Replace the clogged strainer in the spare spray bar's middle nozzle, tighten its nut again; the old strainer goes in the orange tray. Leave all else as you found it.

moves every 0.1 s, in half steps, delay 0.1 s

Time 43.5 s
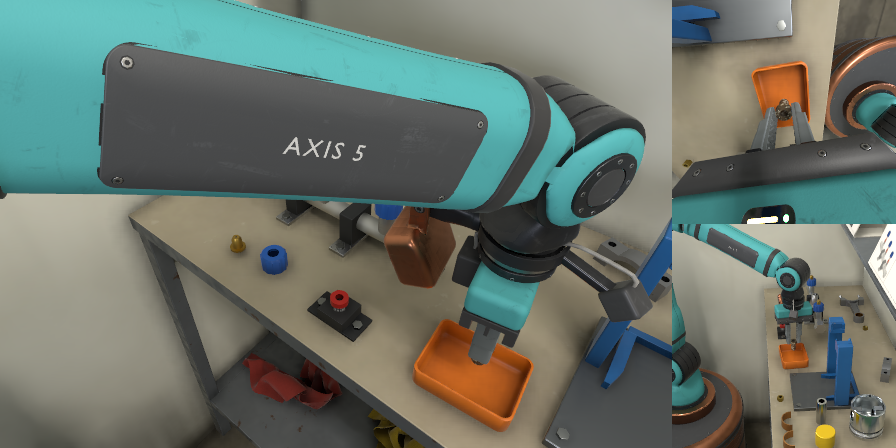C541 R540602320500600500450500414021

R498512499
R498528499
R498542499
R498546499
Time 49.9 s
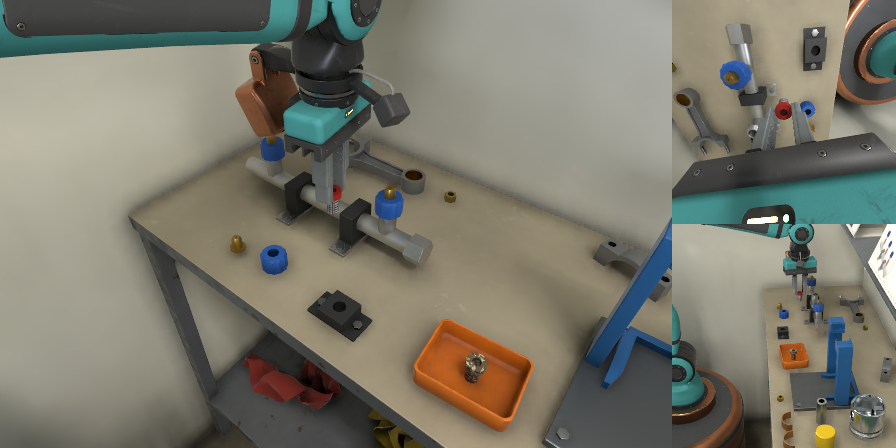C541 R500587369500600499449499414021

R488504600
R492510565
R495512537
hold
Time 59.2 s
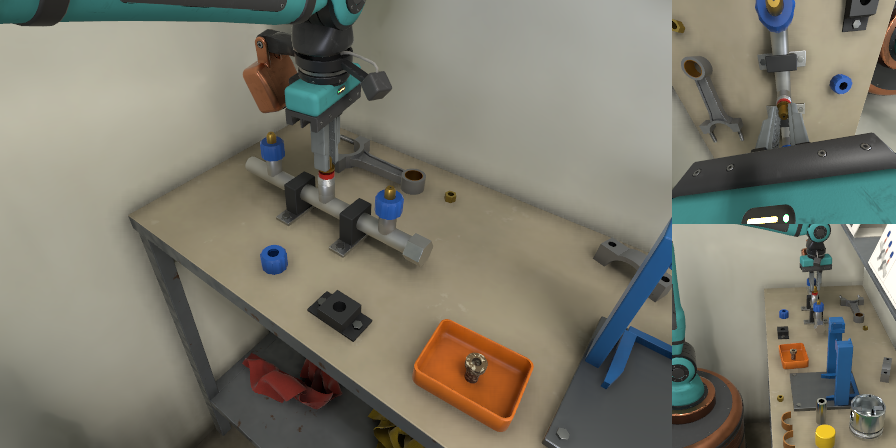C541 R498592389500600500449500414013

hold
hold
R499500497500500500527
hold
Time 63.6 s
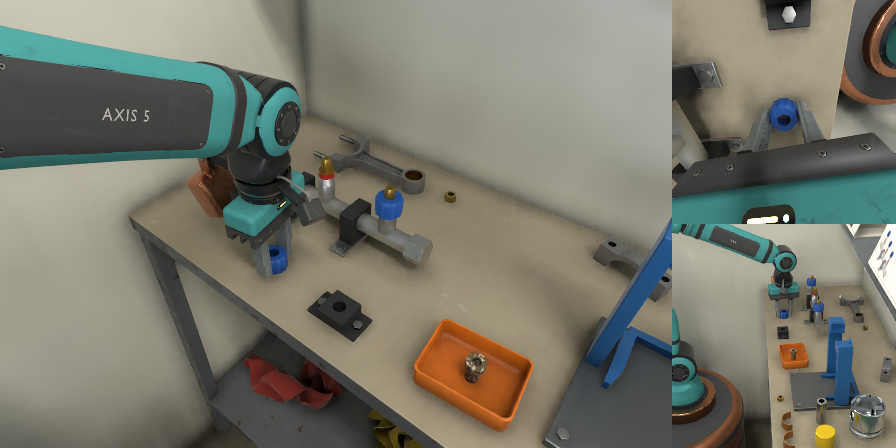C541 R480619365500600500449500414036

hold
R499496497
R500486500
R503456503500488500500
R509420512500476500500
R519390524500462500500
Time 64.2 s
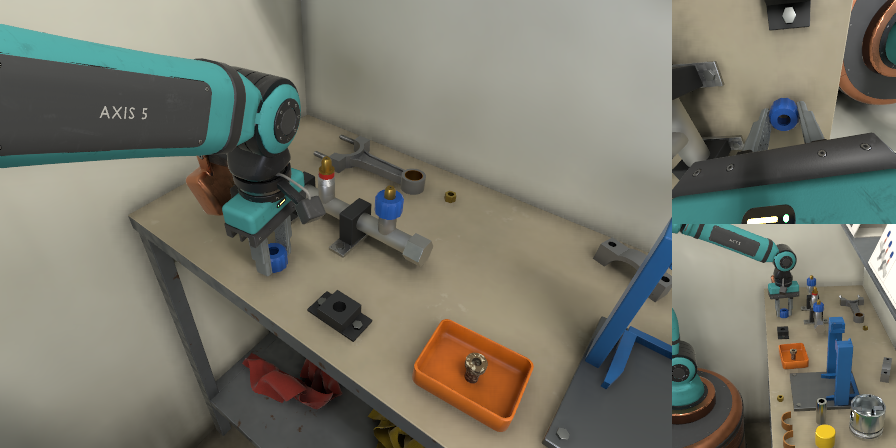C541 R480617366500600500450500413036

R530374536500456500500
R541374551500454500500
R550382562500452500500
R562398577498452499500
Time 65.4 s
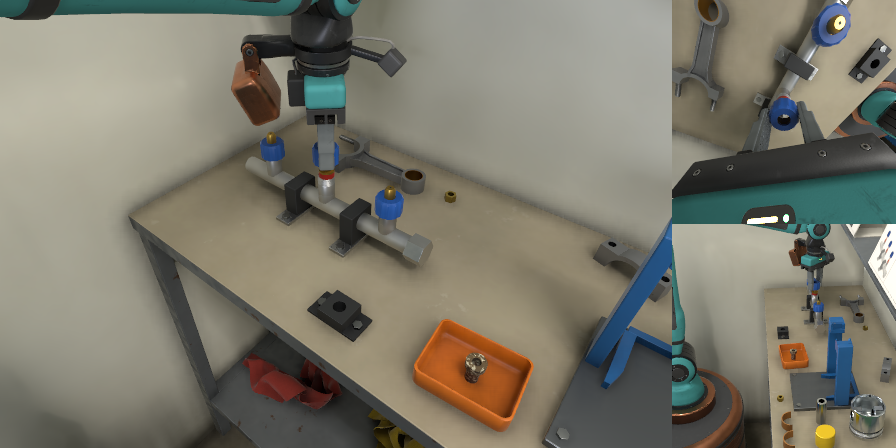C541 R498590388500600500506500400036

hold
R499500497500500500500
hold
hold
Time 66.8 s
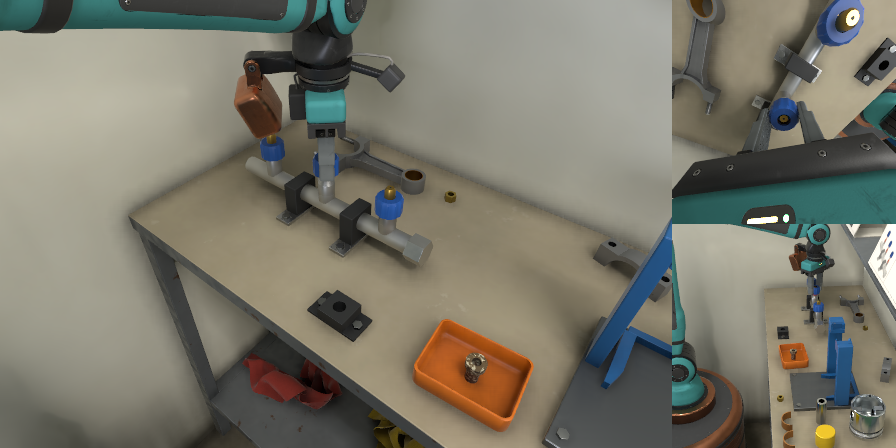C541 R498594389500600500507500400036

R499514497
R499510497
hold
hold
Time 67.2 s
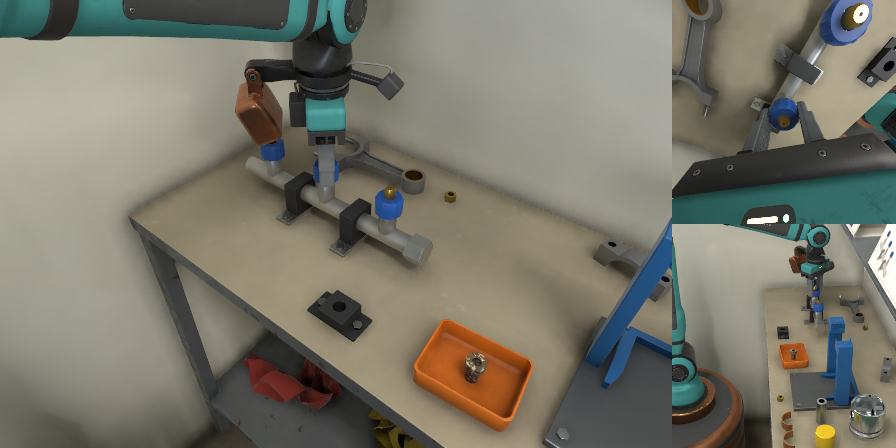C541 R498597389500600500507500400036

R501500498500514500500
R501500498500534500500
R499500497500570500500
R499500497500602500500
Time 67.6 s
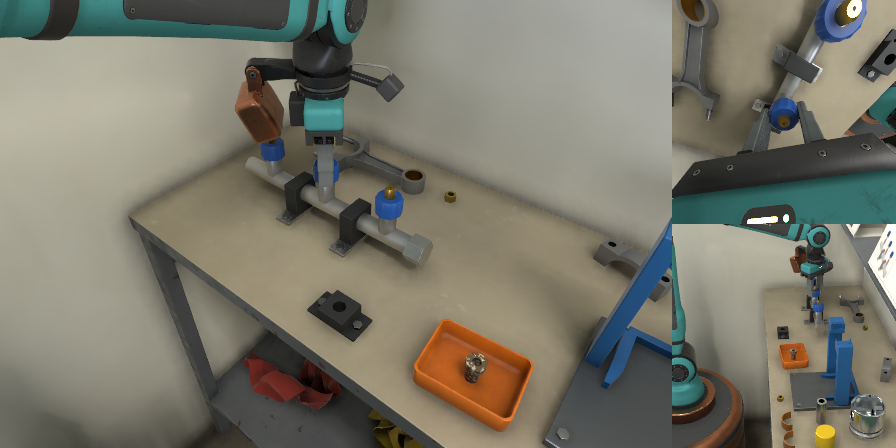C541 R498597389500600500497500400036

R499500497500626500500
R499500497500638500500
R499500497500642500500
R499500497500642500500
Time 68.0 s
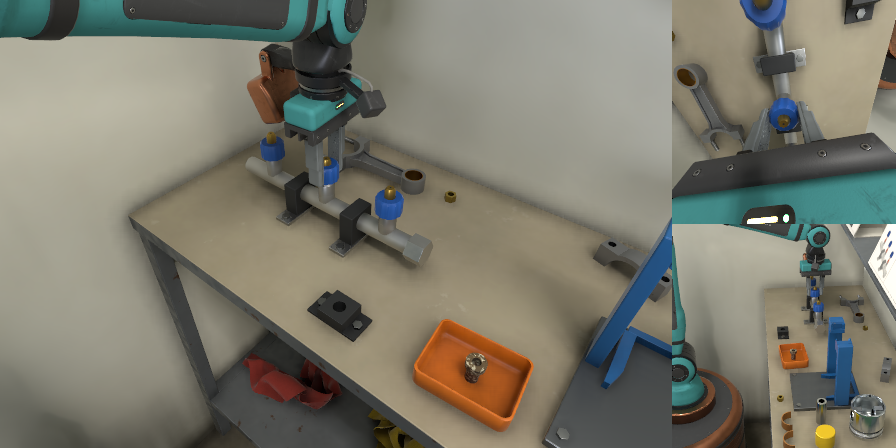C541 R498597389500600500435500424036

R499500497500642500500
R499500497500640500500
R499500497502642501500
R499500497502642501500
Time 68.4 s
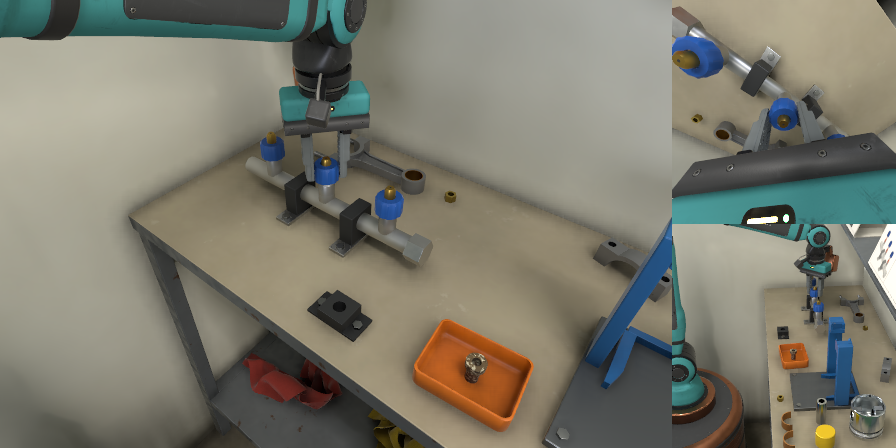C541 R498597389500600500400500491036

R499500497502642501500
R499500497500640500500
R499500497500640500500
R499500497500642500500
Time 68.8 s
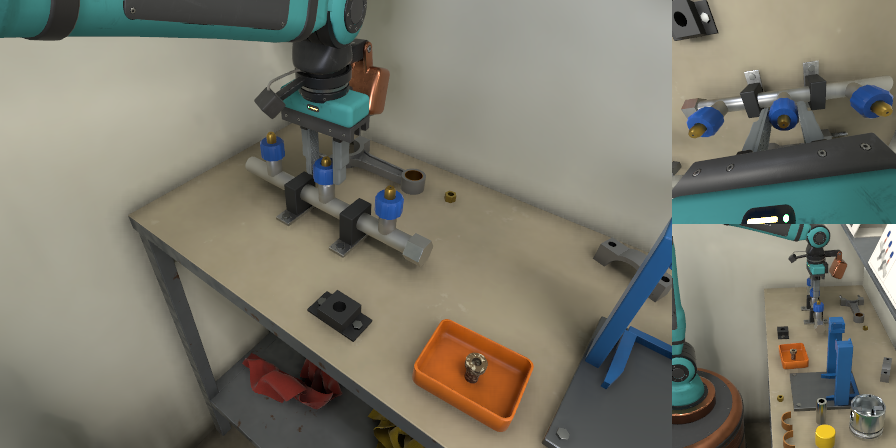C541 R498597389500600500423500564036

R499500497500642500500
R499500497502642501500
R499500497502642501500
R498500499502642501500
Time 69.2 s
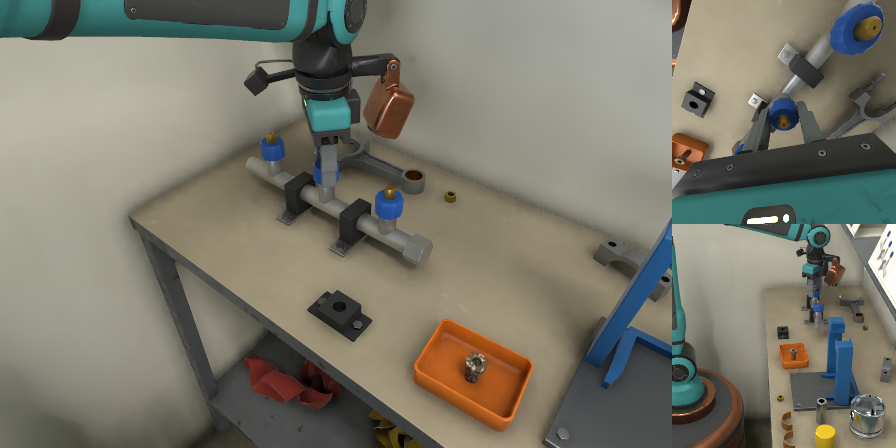C541 R498597389500600500490500600036

R498500499500642500500
R498500499500640500500
R499500497500640500500
R499500497502640501500
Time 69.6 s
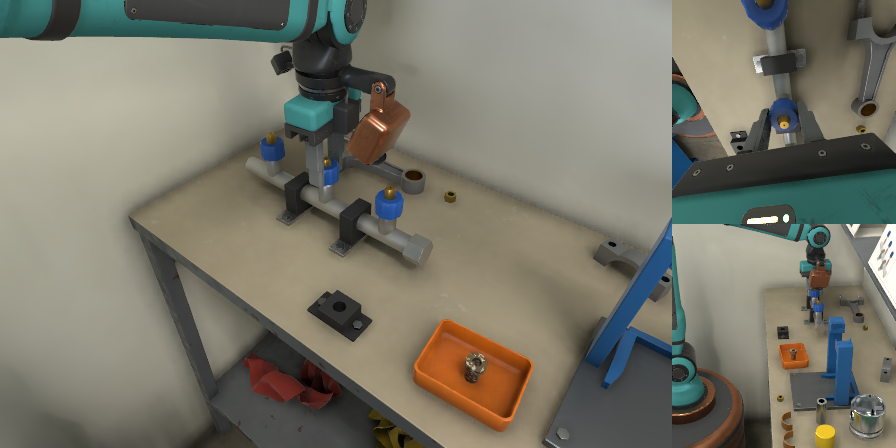C541 R498597389500600500563500578036

R499500497502642501500
R499500497500638500500
R499500497500622500500
R499500497500596500500
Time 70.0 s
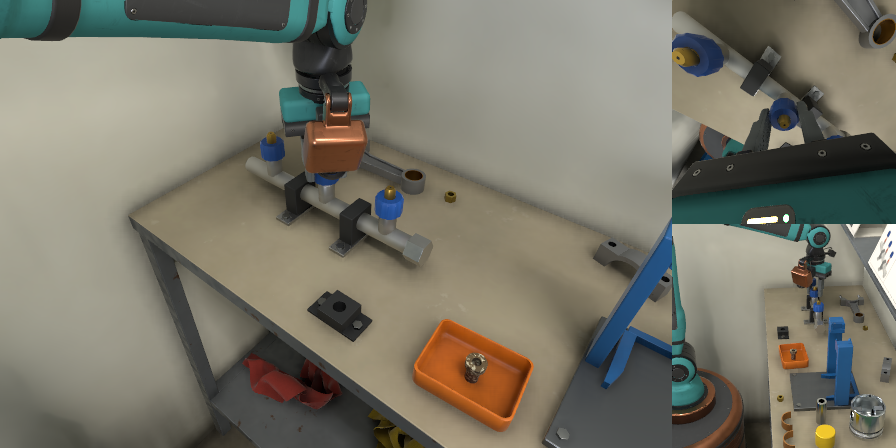C541 R498597389500600500600500504036

R498500499500562500500
hold
hold
hold
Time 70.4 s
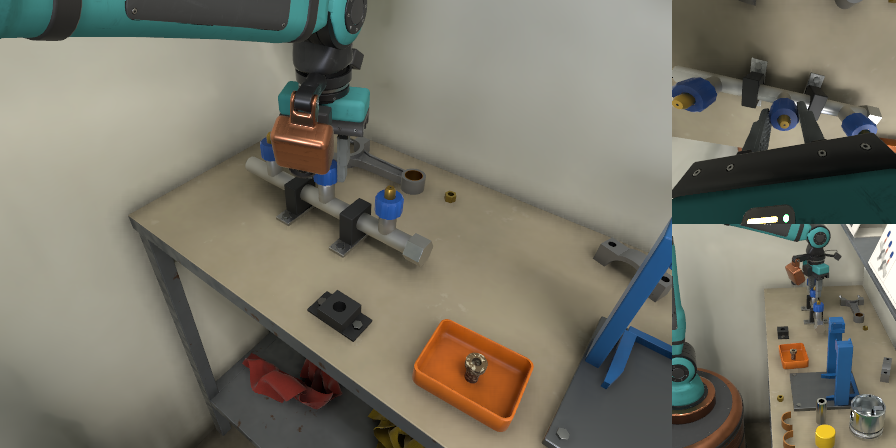C541 R498597389500600500597500477036

hold
R499498497500486500511
R499496497500466500500
R499496497500430500500
R499496497500400500500
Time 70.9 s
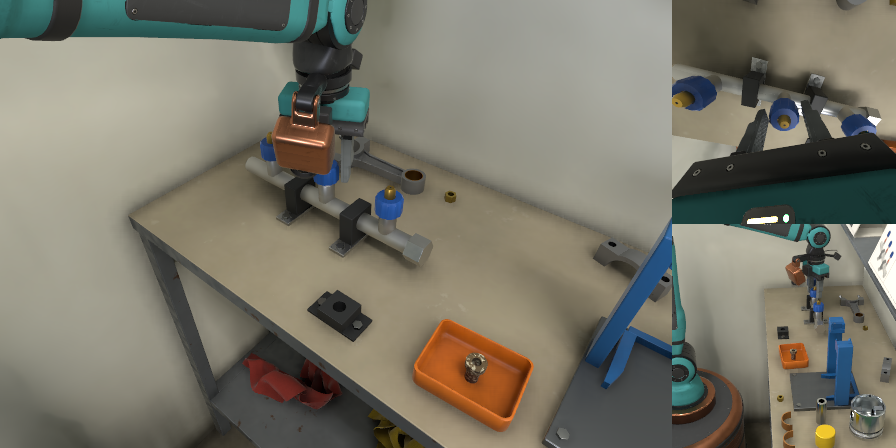C541 R498597389500600500599500483047

R499496497500376500500
R500498500500366500500
R500498500501362498500
R500498500501362498500
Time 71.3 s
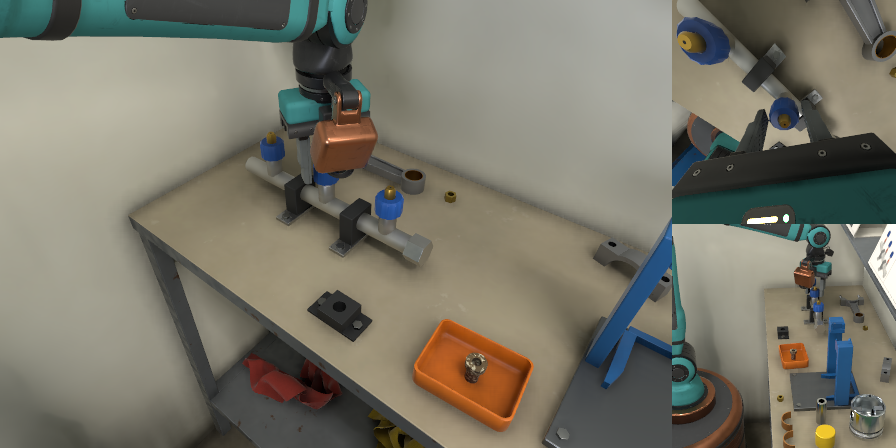C541 R498597388500600500591500542047

R499498497501362498500
R499498497500362500500
R499498497500362500500
R499498497500362500500
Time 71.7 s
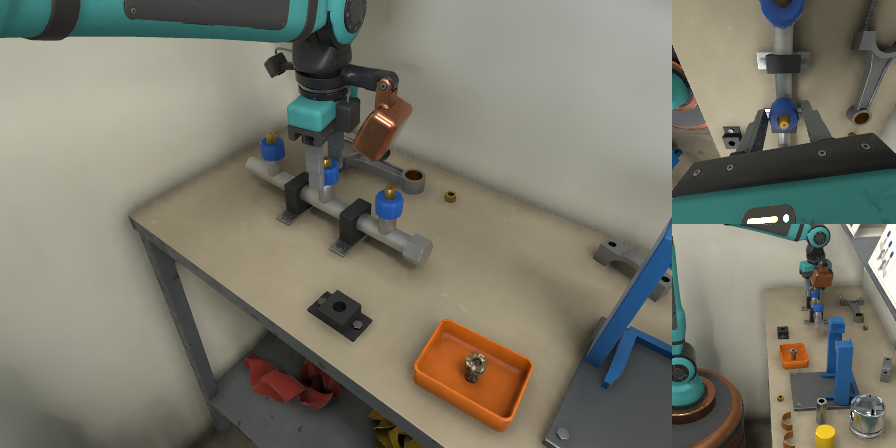C541 R498597389500600500536500593047

R499496497500362500500
R499496497500362500500
R498498499500362500500
R500498500500362500500
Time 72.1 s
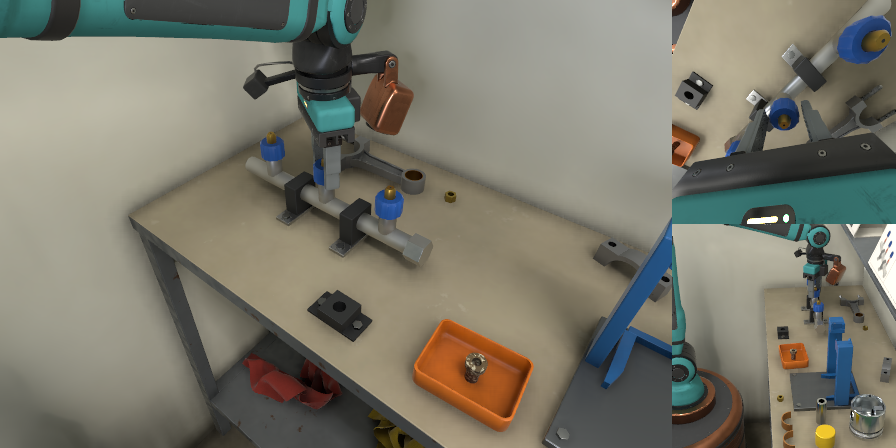C541 R498597388500600500461500592047

R498498499500362500500
R501498498500362500500
R499498497500364500500
R499498497500364500500
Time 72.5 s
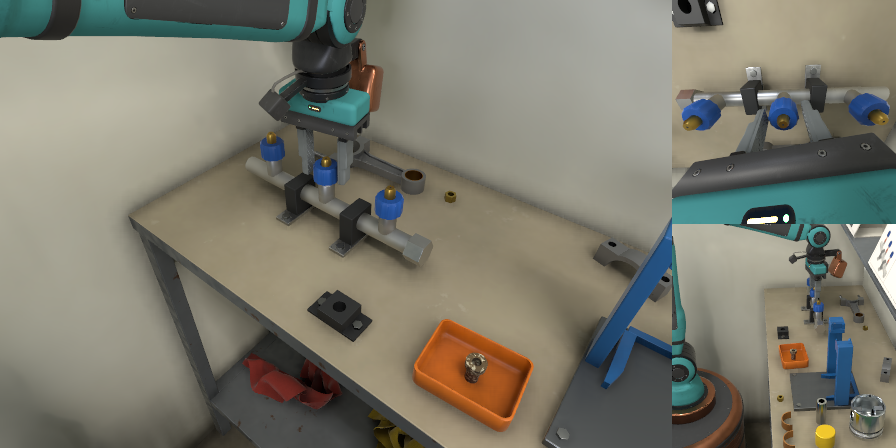C541 R498597389500600500404501529047

R499498497500362500500
R500498500500362500500
R500498500500362500500
R500498500500362500500
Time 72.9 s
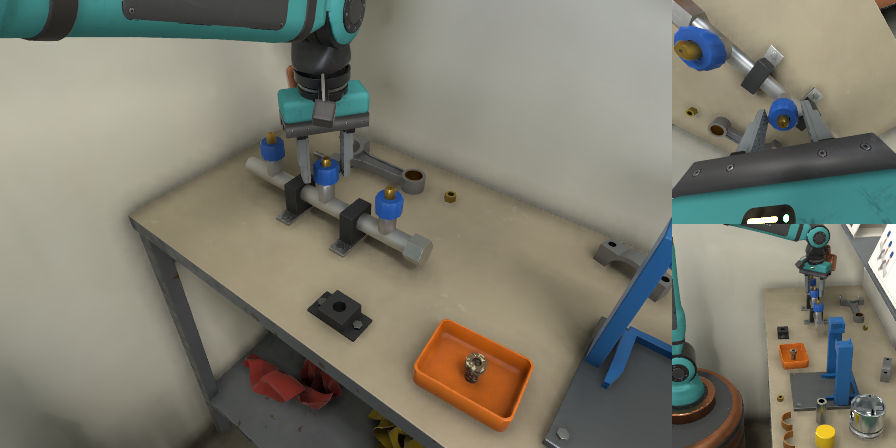C541 R498597389501600500411501455047

R499498497500362500500
R499498497500366500500
R499498497500382500500
R500498500500406500500
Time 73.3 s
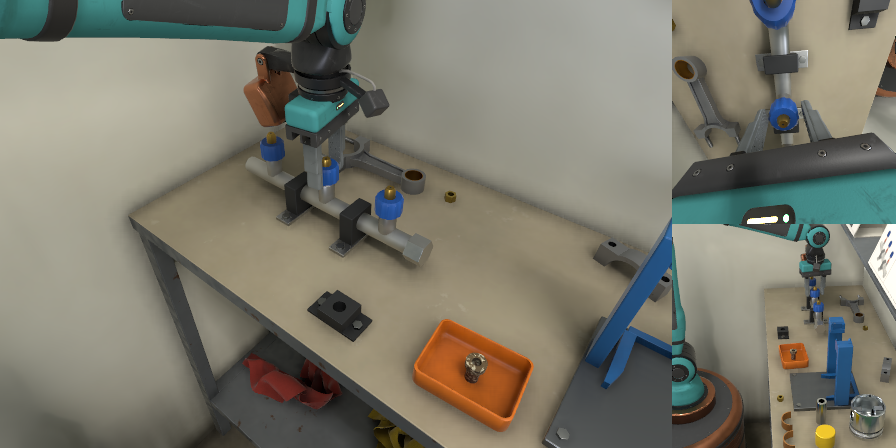C541 R498597388501600501458501409047

R500498500498442499500
R500498500498470499500
hold
hold
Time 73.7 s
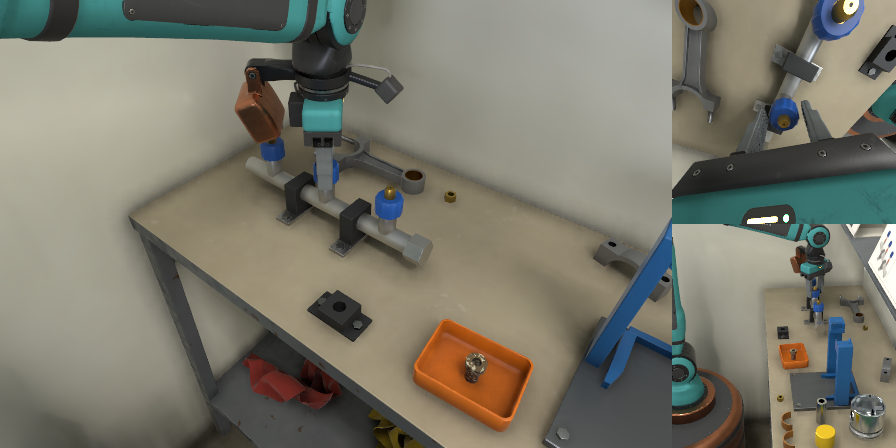C541 R498597389501600500499500400047

R499496497
hold
hold
R499498497500500500460
R499498497500500500460
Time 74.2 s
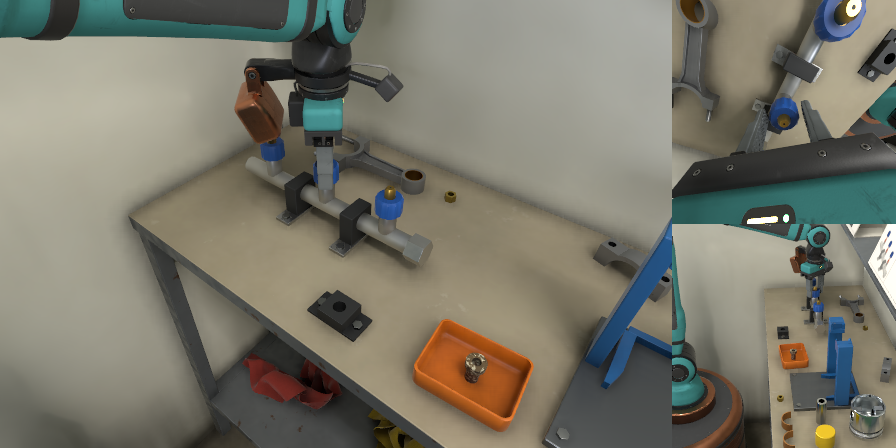C541 R498597389501600500500500400047

R499498497500500500460
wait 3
R499498497500516500500
R499498497502534501500
R499498497502570501500
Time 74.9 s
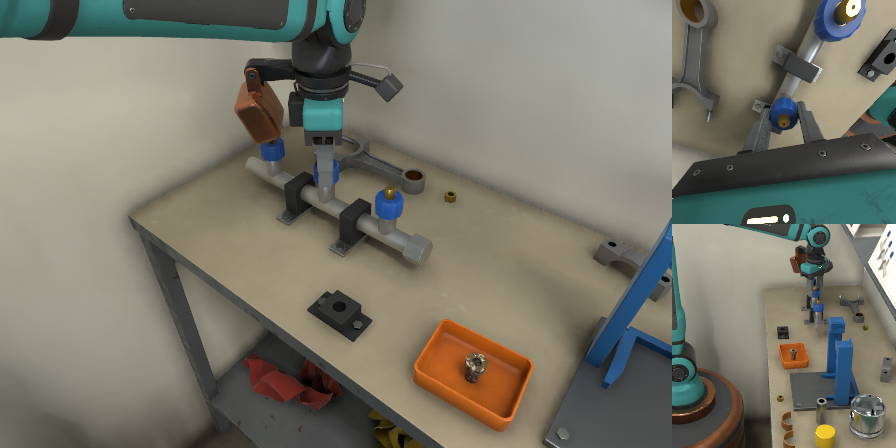C541 R498597389501600500499500400035

R499498497502602501500
R499498497502624501500
R499498497502636501500
R499498497502638501500
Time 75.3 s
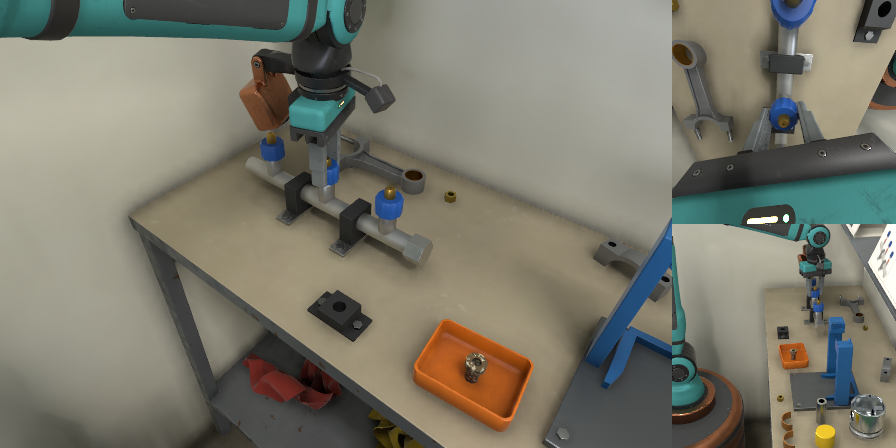C541 R498597389500600500454500411035

R499498497502640501500
R499498497502638501500
R499498497500638500500
R499498497500638500500
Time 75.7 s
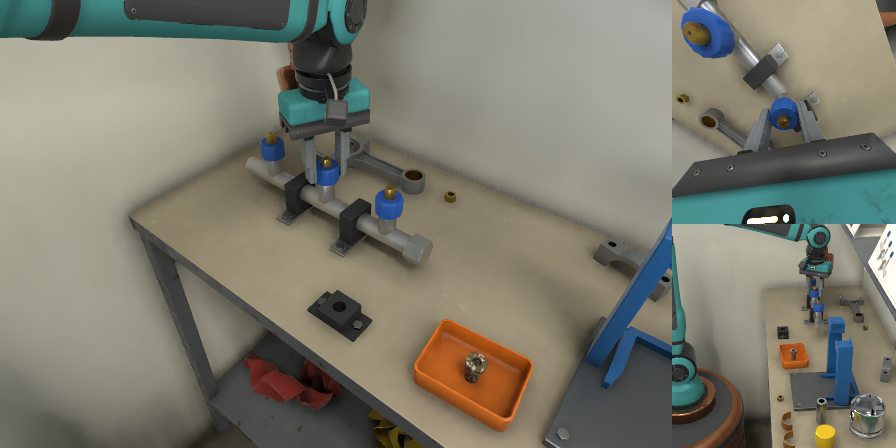C541 R498597389500600500403500477035

R499498497500640500500
R499498497500640500500
R499498497500640500500
R499498497500638500500
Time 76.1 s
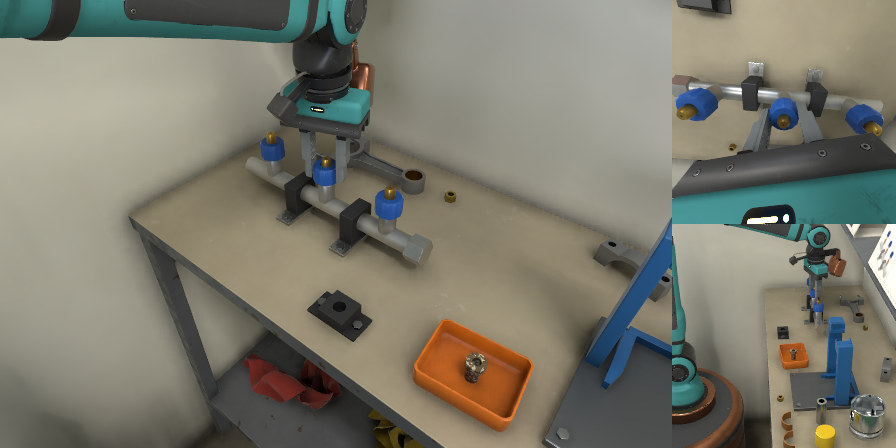C541 R498597389500600500410500543035

R499498497500638500500
R499498497500638500500
R499498497500638500500
R499498497500638500500
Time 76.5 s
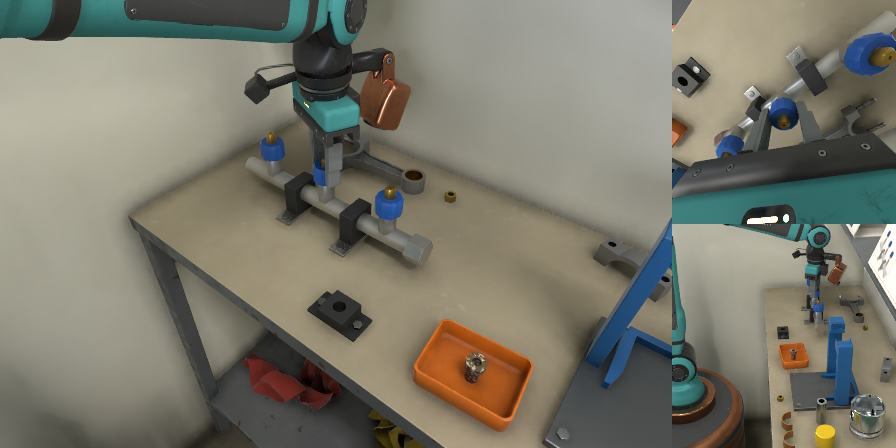C541 R498597389500600500465500594035

R499498497500638500500
R499498497500638500500
R499498497500638500500
R499498497500638500500
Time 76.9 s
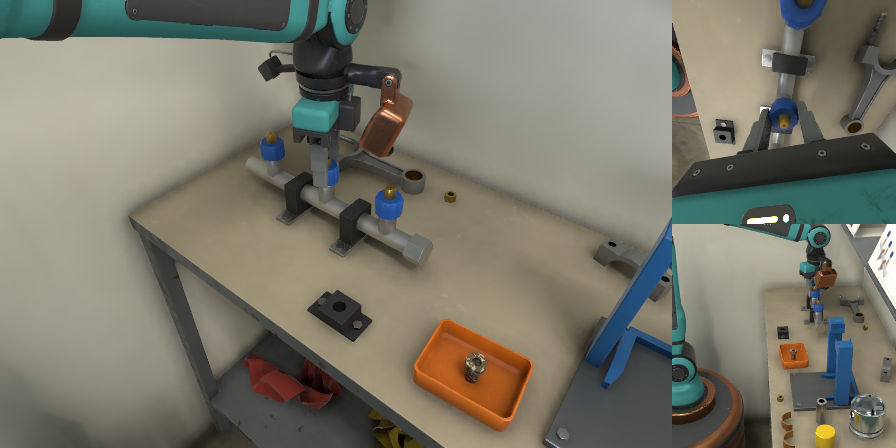C541 R498597389500600500549500587035

R499498497500638500500
R499498497501638498500
R499498497501636498500
R499498497501618498500
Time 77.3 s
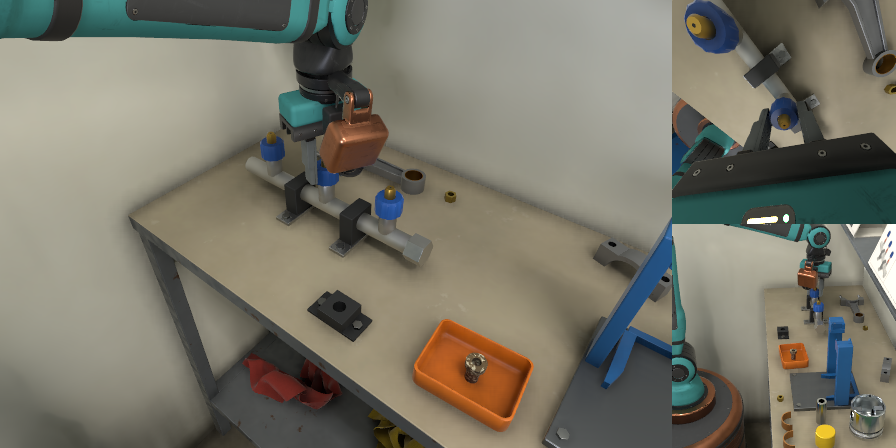C541 R498597389500600500592500538035

R498498499500594500500
R498498499500558500500
R499498497500530500500
hold
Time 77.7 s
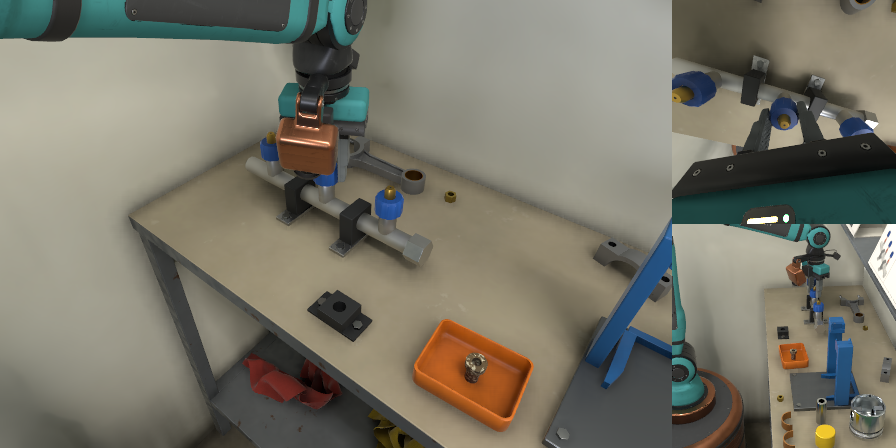C541 R498597389500600500598500481035

hold
hold
R499498497500486500511
R498498499500466500500
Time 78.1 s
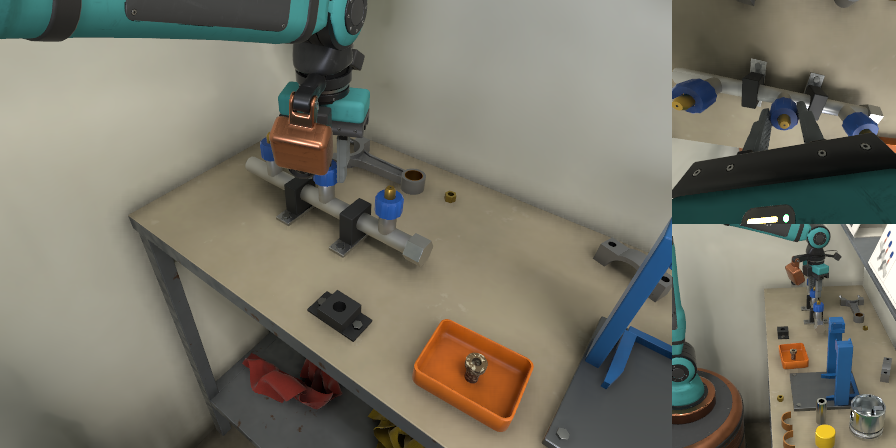C541 R498597389500600500597500477035

R498498499500430500500
R500498500500398500500
R501498498500376500500
R501498498501366498500
